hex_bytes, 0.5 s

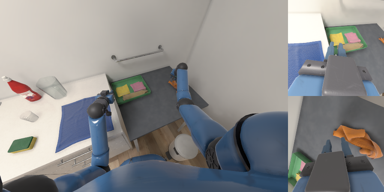R 287 635 719, 0 87 49, 87 24 -44, 34. L -232 503 422, -3 46 89, 100 0 4, 16. Base. Head -10 52. Camera 1520, 0 79 61, 100 0 0

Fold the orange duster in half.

7B583585884585539AA27800800800800800800D4B800800800800800
